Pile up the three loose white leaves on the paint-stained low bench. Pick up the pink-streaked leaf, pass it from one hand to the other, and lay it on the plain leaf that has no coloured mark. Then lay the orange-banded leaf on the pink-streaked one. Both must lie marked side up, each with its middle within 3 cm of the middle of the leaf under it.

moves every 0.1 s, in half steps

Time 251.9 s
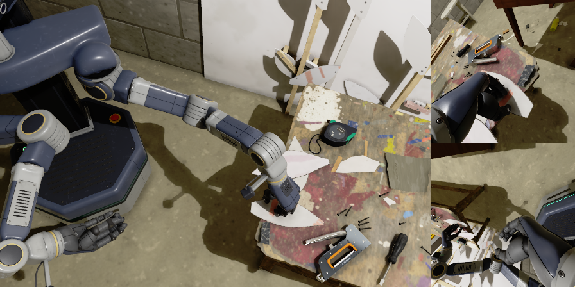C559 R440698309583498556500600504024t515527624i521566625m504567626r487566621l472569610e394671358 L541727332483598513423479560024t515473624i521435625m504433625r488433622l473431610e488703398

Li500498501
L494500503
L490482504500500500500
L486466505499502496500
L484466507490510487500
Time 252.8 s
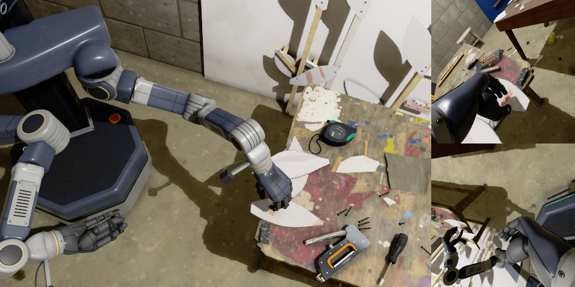C559 R441698309583498556500600504024t515527624i521566625m504567626r487566621l472569610e394671358 L537721333504600499429503571024t515473624i521434626m504433625r488433622l473431610e485714409

L479494507476516475500
L477496508474512478500e468560545
L474498511471508481500
L473498509468506484500
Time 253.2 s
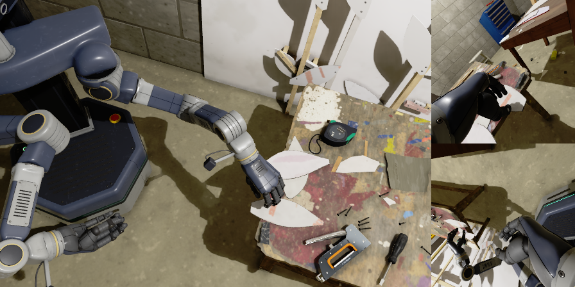C559 R441698309583498556500600504024t515527624i521566625m504567626r487566621l472569610e394671358 L533720334520596478439529573024t515473624i521434626m504433625r488433622l473431610e478727418

L473498509465504487500
L473500509465500489500
L473500509466498491500
L473500509465494492500
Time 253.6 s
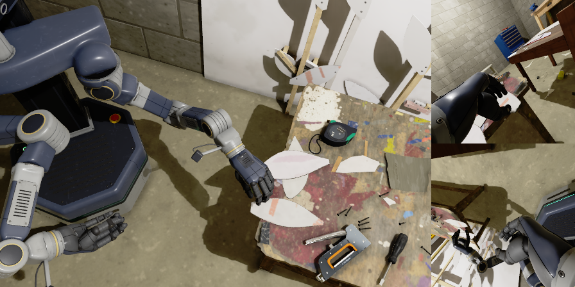C559 R441698309583498556500600504024t515527624i521566625m504567626r487566621l472569610e394671358 L527720335528584454443553563024t515473624i521434626m504433625r488433622l473431610e464742422

L473500509463492494500
L470500509465492492500
L470502509466490491500
L469504508466488491500
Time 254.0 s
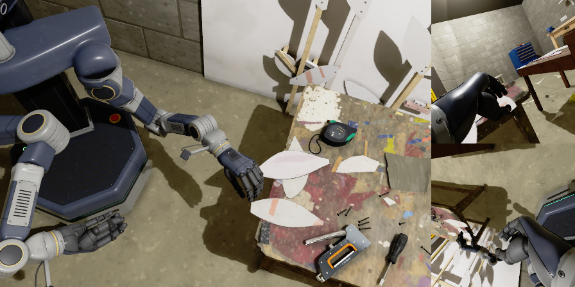C559 R441698309583498556500600504024t515527624i521566625m504567626r487566621l472569610e394671358 L521719337537567435443571541024t515473624i521434626m504433625r488433622l473431610e444754422

L466504508469484488500
L466508508473482484500
L467512506476480481500
L472516505482478478500
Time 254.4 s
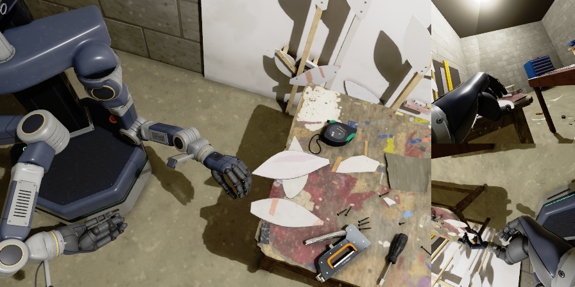C559 R441698309583498556500600504024t515527624i521566625m504567626r487566621l472569610e394671358 L515721338553547429448584517024t515473624i521434626m504433625r488433622l473431610e421759418

L474518502486478477500
L482516501492480480500
L489514503495484483500
L490514501498486483500e484498512
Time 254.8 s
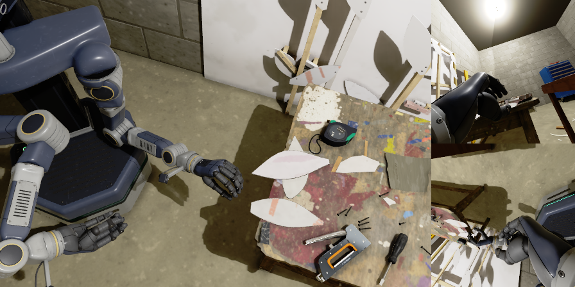C559 R441698309583498556500600504024t515527624i521566625m504567626r487566621l472569610e394671358 L511724339569533436460592504024t515473624i521434626m504433625r488433622l473431610e408759417

L492516500499484482500
L496520498499480476500
L507520496502476473500
L517518486505478470500
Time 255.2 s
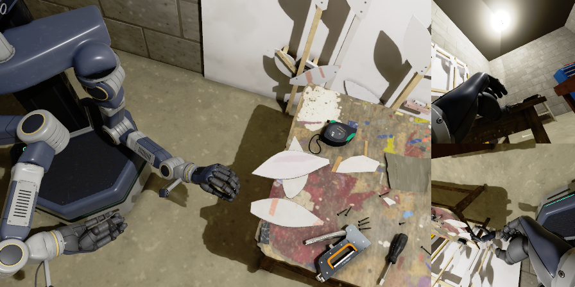C559 R441698309583498556500600504024t515527624i521566625m504567626r487566621l472569610e394671358 L512728339583519447477597499024t515473624i521434626m504433625r488433622l473431610e408759418

L527518485506480472500
L529514484506482475500
L521508488505486482500
L509502495
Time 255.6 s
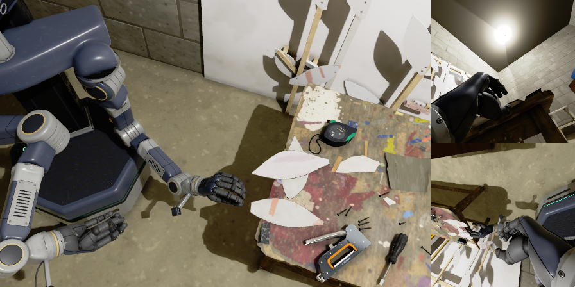C559 R441698309583498556500600504024t515527624i521566625m504567626r487566621l472569610e394671358 L518731336591505460495600502024t515473624i521434626m504433625r488433622l473431610e419759416

hold
hold
hold
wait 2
L499500499
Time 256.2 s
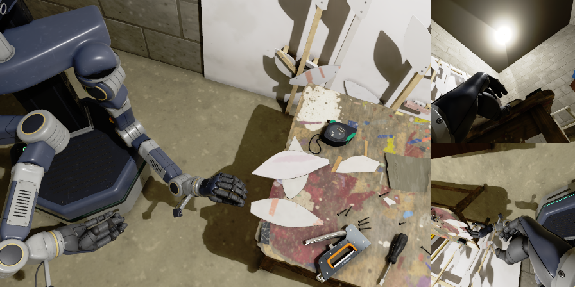C559 R441698309583498556500600504024t515527624i521566625m504567626r487566621l472569610e394671358 L518731336592505460495600502024t515473624i521434626m504433625r488433622l473431610e420759416

hold
hold
hold
L513498496
L526498489
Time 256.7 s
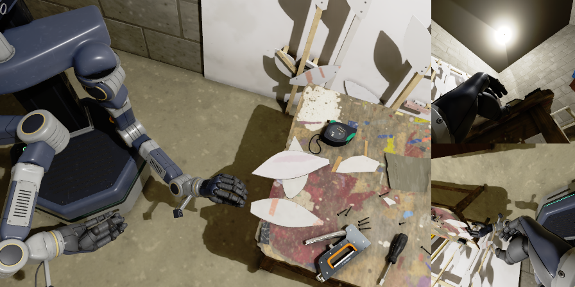C559 R441698309583498556500600504024t515527624i521566625m504567626r487566621l472569610e394671358 L519731335592505460495600502024t515473624i521434626m504433625r488433622l473431610e421759416

L533498485
L534496484
L531496487
L524496491
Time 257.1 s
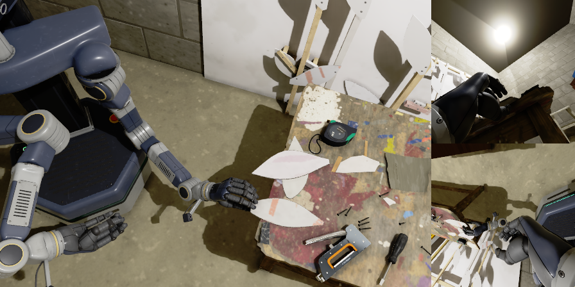C559 R441698309583498556500600504024t515527624i521566625m504567626r487566621l472569610e394671358 L527731332592505460496600502024t515473624i521434626m504433625r488433622l473431610e430758413

L513498496
hold
hold
Lt500496500i500505500m500504500r500504500l500505500
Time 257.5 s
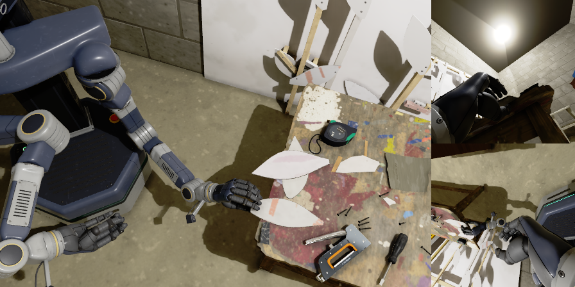C559 R441698309583498556500600504024t515527624i521566625m504567626r487566621l472569610e394671358 L529731331591505460495600502024t515473624i521434626m504434625r488433622l473431610e431758412

Lt500495500i500506500r500505500
Lt500495500i500507499m500504500r500505500l500506500
Lt500496500i500507499m500505500r500505500l500506500
Lt500496500i500506500r500505500l500506500
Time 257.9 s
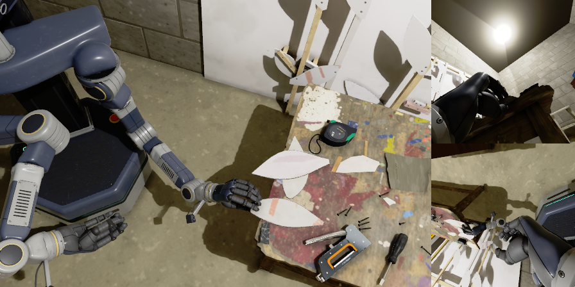C559 R441698309583498556500600504024t515527624i521566625m504567626r487566621l472569610e394671358 L529731331591505460495600502011t515467624i521443625m504440625r488440622l472439610e431758412

Lt500496500m500505500r500505500l500506500
Lt500496500i500505500m500505500r500505500l500506499
Lt500495500i500505500m500505500r500505500l500505499
Lt500495500m500505500r500505500
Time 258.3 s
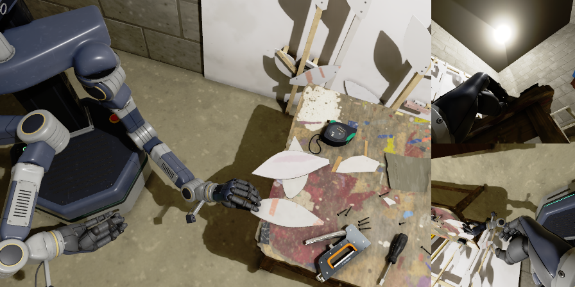C559 R441698309583498556500600504024t515527624i521566625m504567626r487566621l472569610e394671358 L529731331591505460495600502002t515463625i521447626m504445625r487446622l472446609e431758412

Lt499500500i500501499m500505500
Lt501490496i499508497m500501499r500506500l500504500
Lt502479491i499512495m500503498r500503498
Lt504470486i499516493m501504496r501505498
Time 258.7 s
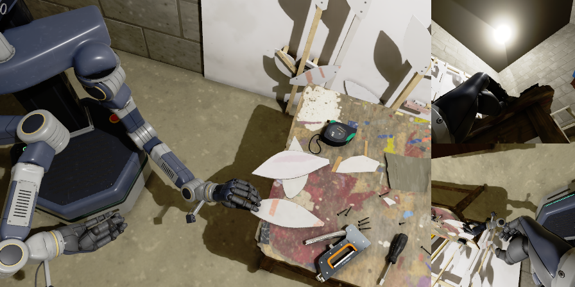C559 R441698309583498556500600504024t515527624i521566625m504567626r487566621l472569610e394671358 L529731331592505460496600502000t515461624i521448626m504447625r487448622l472450609e431758412

Lt503472487m501505497r501506497
Li498516493m501506497r501505498l500501500
hold
Lr501505498
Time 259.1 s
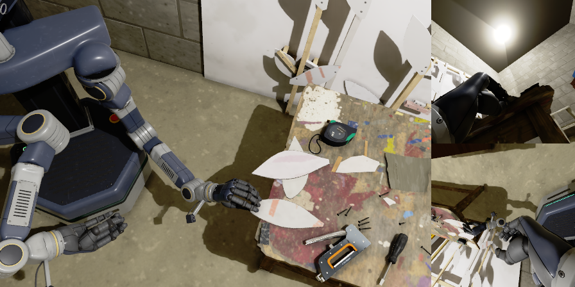C559 R441698309583498556500600504024t515527624i521566625m504567626r487566621l472569610e394671358 L528731331592505460496600502000t516460624i521448626m505448624r487449622l472451609e431758412

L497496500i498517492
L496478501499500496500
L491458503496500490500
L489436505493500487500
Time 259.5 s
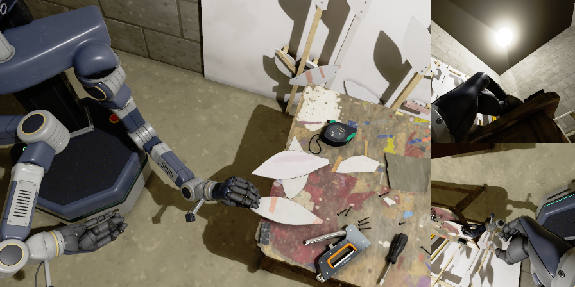C559 R441698309583498556500600504024t515527624i521566625m504567626r487566621l472569610e394671358 L527725332592500460500600500000t515460624i518447626m505449624r487452621l472451609e432758412

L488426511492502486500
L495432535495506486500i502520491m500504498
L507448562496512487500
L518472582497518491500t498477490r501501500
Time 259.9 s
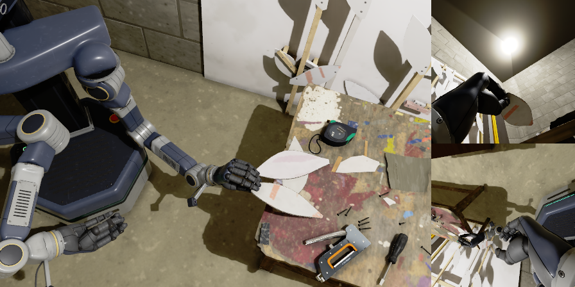C559 R441698309583498556500600504024t515527624i521566625m504567626r487566621l472569610e394671358 L527712339589490456509600496000t519458623i519446626m505448624r488454620l472451609e431758415

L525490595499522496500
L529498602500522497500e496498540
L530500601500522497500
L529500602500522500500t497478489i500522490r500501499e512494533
